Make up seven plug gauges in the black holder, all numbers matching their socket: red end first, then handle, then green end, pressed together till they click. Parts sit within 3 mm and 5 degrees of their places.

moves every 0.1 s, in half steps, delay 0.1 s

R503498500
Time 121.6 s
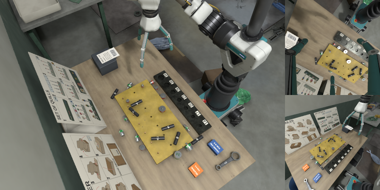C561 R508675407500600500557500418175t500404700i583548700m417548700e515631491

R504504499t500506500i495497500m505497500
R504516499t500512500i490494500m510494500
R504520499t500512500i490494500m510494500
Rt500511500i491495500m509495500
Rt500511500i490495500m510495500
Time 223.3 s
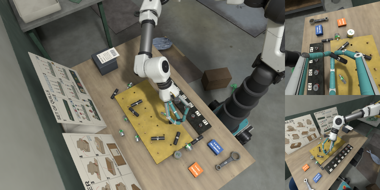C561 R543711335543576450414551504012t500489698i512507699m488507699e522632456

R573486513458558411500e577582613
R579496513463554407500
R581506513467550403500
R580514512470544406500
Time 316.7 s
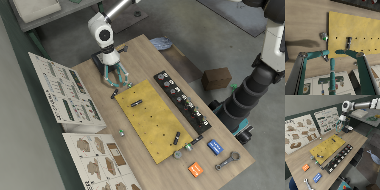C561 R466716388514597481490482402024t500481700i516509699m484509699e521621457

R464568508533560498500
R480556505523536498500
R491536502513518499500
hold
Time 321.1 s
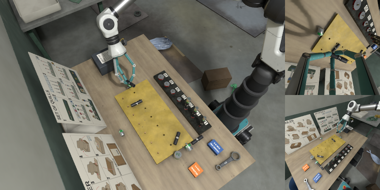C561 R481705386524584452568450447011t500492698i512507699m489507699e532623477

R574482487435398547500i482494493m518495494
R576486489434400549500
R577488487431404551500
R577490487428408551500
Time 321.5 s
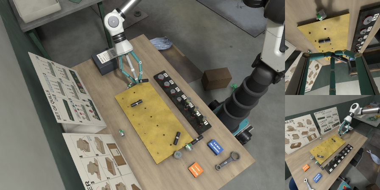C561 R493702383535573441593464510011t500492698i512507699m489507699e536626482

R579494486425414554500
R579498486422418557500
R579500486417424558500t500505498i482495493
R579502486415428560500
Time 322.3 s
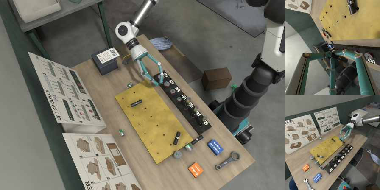C561 R519701378554541427546559567011t500492698i512507699m489507699e541633486

R587518484400464562500t500504499i482495493m518495493
R593524484402472558500
R597534483412482549500
R594542483429490534500
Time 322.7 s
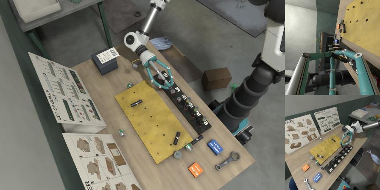C561 R533702375559519422509595530011t500492698i512507699m489507699e543639486

R573548486452496519500
R550546490474500507500
R526532496489502502500
hold
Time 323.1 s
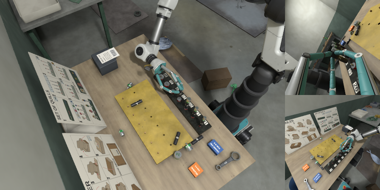C561 R544709372560505420498600504011t500492698i512507699m489507699e545647484

hold
Rt500503499i481496493m518496493
hold
hold
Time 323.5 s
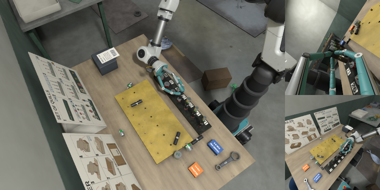C561 R544710373560504420498600503011t500492698i512508699m489507699e545648484

R501500499504500502500
R501502499511500506500
R501506499512500508500
R503510500509500508500
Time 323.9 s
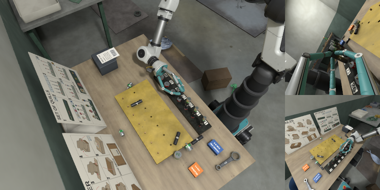C561 R544711372559507420496600506011t500492698i512508699m488507699e545646485

R503512500
R503514500i482495493
R503514500
R503514500
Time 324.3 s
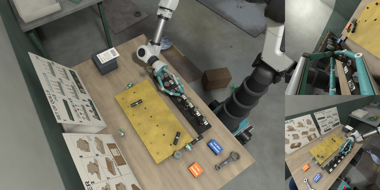C561 R544714372559511420494599509011t500492698i512508699m489507699e545647484

R503512500
R503512500
R504514499499500499500
R504514499m518496494
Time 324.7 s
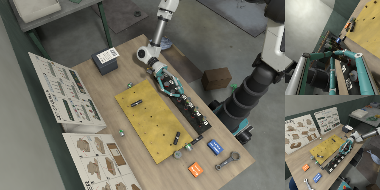C561 R544716373559511420494599509011t500491698i512507699m489507698e545649483

R503518500499500499500
R503518500
R501520501499500499500i481498493
R501522501
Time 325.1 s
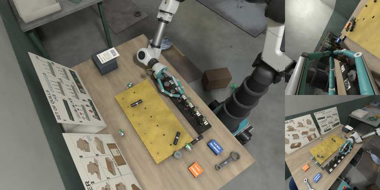C561 R544717372560509420495600507012t500487700i512503698m489503698e545651482

R501526501
R501498499500500500500
R503494500t500516495i486497496m514498496
hold
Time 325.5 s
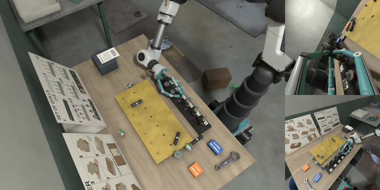C561 R544718372560507420496600506013t500485700i512502697m488501698e545652482

Rt500514495i486495495m515496494
Rt500512496i484494494m516495494
hold
Rt500510497i486495495m514496495
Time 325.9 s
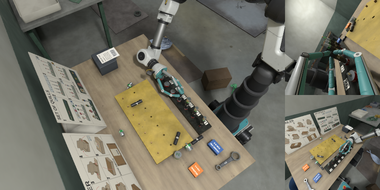C561 R544717372560507420496600506012t500487699i512503698m488502698e545651482

R503500500t500504499i494498498m506498498
R503498500t500499500i501500500m499500500
Ri501501500m499501500
Rt500499500i501501500m499501500
Rt500498500i502501500m499502500
Rt500497500i503502500m498502500
Ri502502500
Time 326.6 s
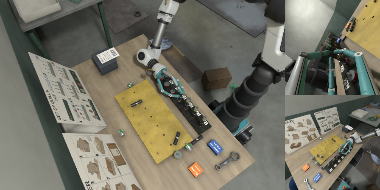C561 R544717373560508420496600507019t500483700i515504698m486504699e545651482

Ri500501500
R503492500i500502500m499502500
R501482501t500499500i500503501m499503501
R500466503m499504501
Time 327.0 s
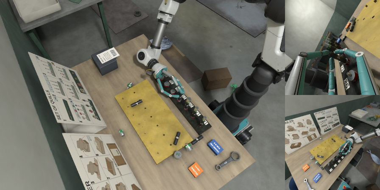C561 R544717373560508420496600507022t500482700i516507699m484506699e545651482

R497452505i501502501
R490444504501500501500t500496500i504503500m496504500
R478440496504500502500t500495500i504503500
R454446479512500508500
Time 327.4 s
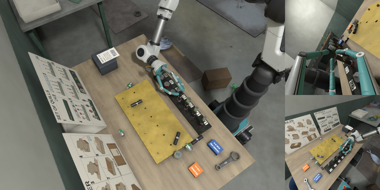C561 R542709373560509420496600507031t500478700i519511699m481511699e545646485

R420466453526500520500
R398488431542500532500i501501500m499501500
R384504416556500541500e441482437
R382508410565500546500e431472423
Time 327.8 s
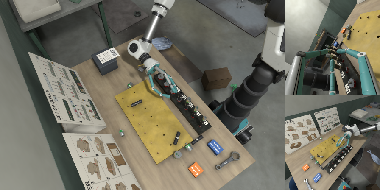C561 R528707365557531424482595525035t500476700i521512699m479512699e539643480

R383510409571502549500
R383512409574506549500
R383514406575510548500
R383516406575512548500
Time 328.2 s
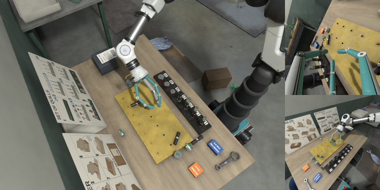C561 R509713351544570443462571559035t500476700i521512699m479512699e527638463

R385516404577514550500
R385518404575514551500
R386520403574516552500
R390522408567514548500
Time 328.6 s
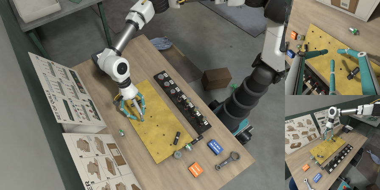C561 R488718338520595475454531583035t500476700i521512699m479512699e516630433

R403526418552512540500
R421530436535510527500
R448536460520506517500
R473538479
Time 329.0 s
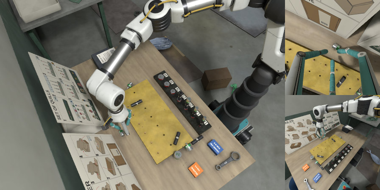C561 R472723328502600498456503590035t500476700i521512699m479512699e517628404

R491528492
hold
R501502499500500503500
hold
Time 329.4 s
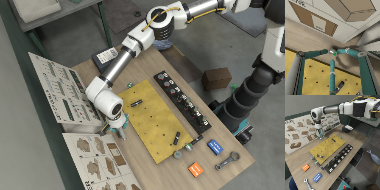C561 R471727327501600500456500590035t500476700i521512699m479512699e518630400

hold
R503508500
R503520500501500501500
R503532500
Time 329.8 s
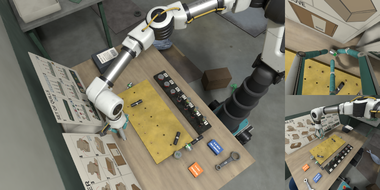C561 R470728327500600500456500590035t500476700i521512699m479512699e518631399

R504538499
R506532500
R504522502
R503510500
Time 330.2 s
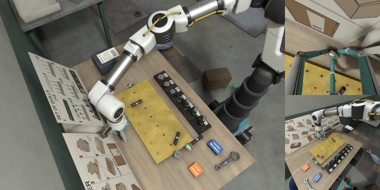C561 R471734327500600500456500590035t500476700i521512699m479512699e520634397

hold
hold
Rt500503500i498499500m502499500
Rt500505500i496498500m504498500
Rt500505500
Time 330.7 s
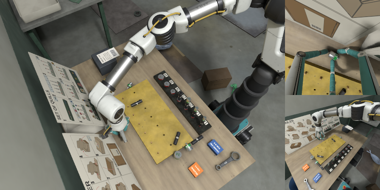C561 R470735327500600500456500590033t500478700i520512699m480512699e520634397

Rt500505500i496498500m504498500
Rt500505500i496498500m504497500
Rt500505500i496498500m501500500
Rt500502499i499499499m502499499
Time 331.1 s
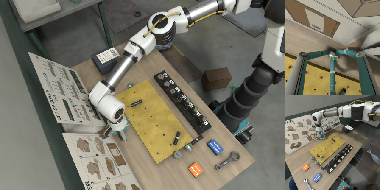C561 R471735327500600500456500590024t500483700i516509700m483510700e520634397

Rt500505498i493496498m508496497
Rt500508497i489493496m514492495
Rt500506498i491495497m511494497
Rt500506498i491496497m510495497
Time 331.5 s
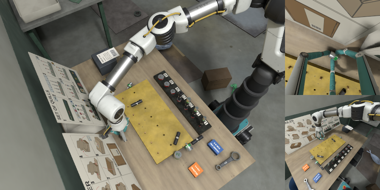C561 R470735327500600500456500590021t500485699i515508699m484509699e520634397

Rm509495497
Ri490497497
hold
hold
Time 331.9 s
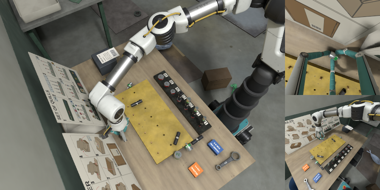C561 R470735327500600500456500590021t500485699i515508699m484509699e520634397

R503486500
R504474502
R515454508497500497500
R529440517492498494500
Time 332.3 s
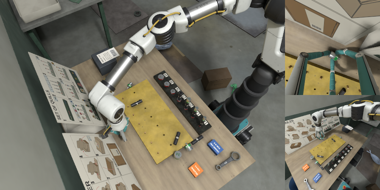C561 R471733327500600500456500590021t500485699i515509699m484509699e519633399

R557432543478494485500m511495496e473468623
R587436564463490474500t500507498i488495496m512494496
R609444585447488462500i487495495m514494495
R620450592435486454500t500508497i486494495m514493495
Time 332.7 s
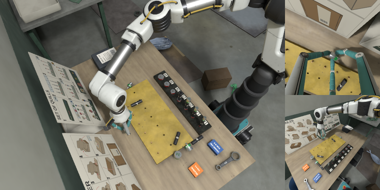C561 R480723333508599488454514588020t500486699i515509699m484509699e515629423

R619456594426486451500
R618458593423486450500
R618460590422488452500t500507498m515493495
R617462589420490453500
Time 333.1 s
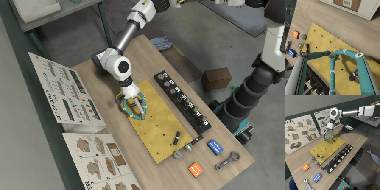C561 R501716345534582454457557570020t500486698i514509699m484509699e523637456

R618466587420494453500
R618468587421496450500e580534614
R620470586424498448500e576534591
R620470583428500449500e567530572
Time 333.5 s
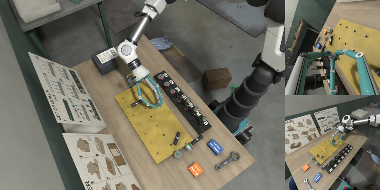C561 R521708357554546429473589537020t500486698i515509699m484509699e536643476

R615476577440502457500e559520560
R605482570454502466500
R582500553470502479500i486495495m515494495
R558514534
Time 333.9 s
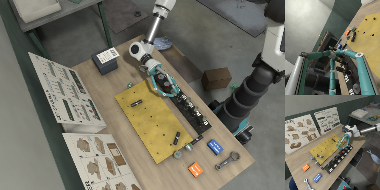C561 R539703369559509420495600507020t500486698i515509699m484509699e545645485

R532516517
hold
R507504502
hold
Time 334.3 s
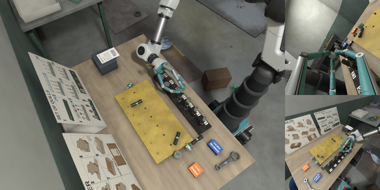C561 R544704372559503419498600502020t500487698i515509699m484510699e546646486

hold
hold
R503500500
R501504499501500501500t500505499i485495495
R501508499503500503500
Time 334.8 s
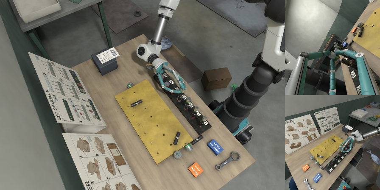C561 R544705372559503420498600502020t500487698i515509699m484510699e546646486

R501510499
R503512500
R503512500501500501500
R503514500
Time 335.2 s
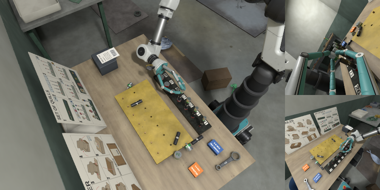C561 R544707372559504420497600503020t500486699i515509699m484510699e546647485

R503514500500500500500
R503516500497500497500
R503518500496500496500m516495495
R503518500495500497500
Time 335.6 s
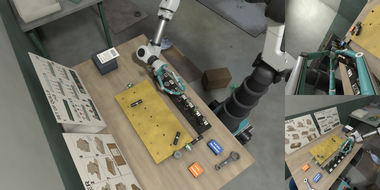C561 R544709372560503420498600502020t500484699i514508699m484508699e546650484

R503520500495500497500
R503520500495500497500
R503522500496500496500
R501524501497500497500
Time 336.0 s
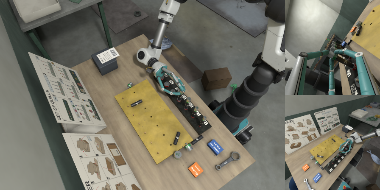C561 R544711372560498420500600498021t500481700i514504698m484505699e547653482

R503526503497500497500
R501526501497500497500i486501496
R503526503
R503496500t500516495i488499497m513499496
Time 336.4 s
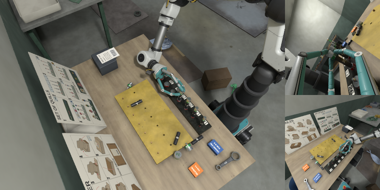C561 R544712372560494420503600495023t500478701i514502698m484502699e547657480

R503492500
hold
Rt500514496i487496495m514497495
hold
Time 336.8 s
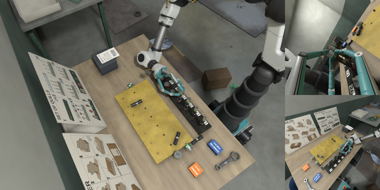C561 R544712372560495420503600496021t500480700i514505699m484505699e547656481

hold
R504498502t500507498i493497498m508498498
Rt500501500i499500500m501500500
Rt500499500i501500500m499500500
R503496500t500498500i501501500m499501500
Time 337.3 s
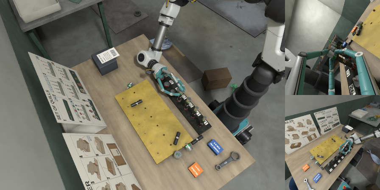C561 R544712372560495420503600496025t500479700i516505699m483505699e547655481

Rt500498500i501501500m498501500
Rt500498500i502502500m498502500
Rt500496499i505505500m496505500
Ri505505500m496505500
Ri503504501m498505501
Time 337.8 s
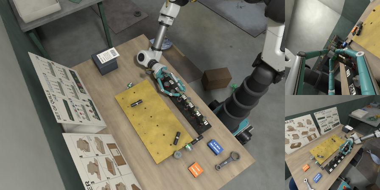C561 R544711372560495420503600496033t500475700i520509699m479509699e547655481

R503492500i501503500
R501480501i500502500m500502500
R498466504i500501500
R497452505
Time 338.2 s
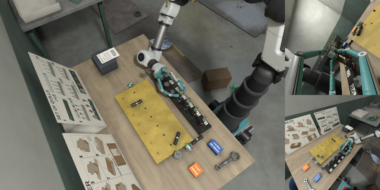C561 R544710373560495420503600496038t500474699i522513699m478512700e547653482

R496438504497498505500t500501500
R494426500495494512500
R494412478488484532500t500504500i496498500m504498500
R489400448484470557500t500504500
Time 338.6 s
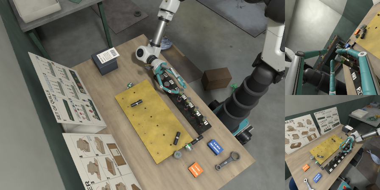C561 R543701373561496421499600495038t500475699i522513699m478513699e546647485

R489402419481456581500t500504500i497498500
R489416397482448597500t500504499i496497499m504497499e432488424
R492438386484444603500t500501500i500499500m501500500e423490402
R495460381486444604500t500502499i496498499m504498499
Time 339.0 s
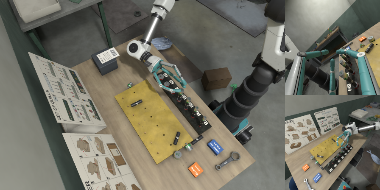C561 R542688362575519436461590480026t500480699i517510699m483510699e537645475

R498480381490442603500t500499501i501501501m499501501
R501502384492442602500
R502520391496440600500
R504538400499438598500
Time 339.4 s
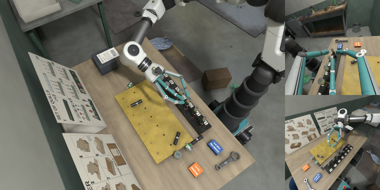C561 R541688345570557458429556457027t500480700i517510699m483510700e525644454

R505554412503436594500
R508568425506434591500e463464372
R511578437508432590500
R513588445511428590500
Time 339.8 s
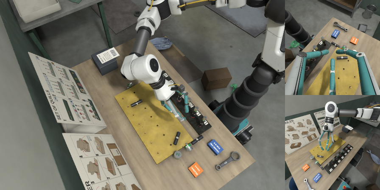C561 R540699332544588480430519431028t500479700i517510700m483510700e518639432

R512594454511432581500
R511600461512442564500
R506592471513458545500
R505576482510476526500
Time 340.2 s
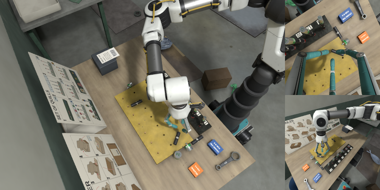C561 R540716326508600495455500411028t500479700i517510700m483510700e518638414

R503552489506490513500
hold
R503510500501500501500
R503502500
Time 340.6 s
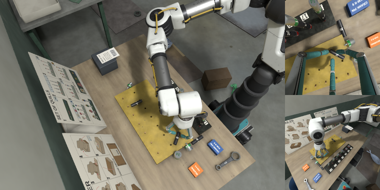C561 R539724324500600500462500408028t500479700i517510700m483510700e519640410

hold
hold
R504508499
R507520499501502501500
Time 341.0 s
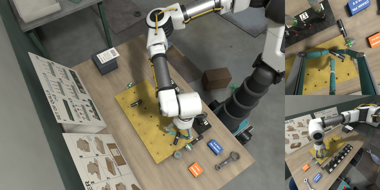C561 R539725324501600500462500408028t500479700i517510700m483510700e519640410

R506530500
R504532499
R501526499
R501518499
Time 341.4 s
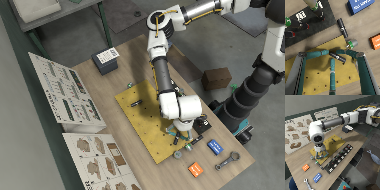C561 R539730324500600501461501408028t500479700i517510700m483510700e519642409

R503510500
hold
R503500500
Rt500503500i498499500m503498500
Rt500505500i496497500m504497500
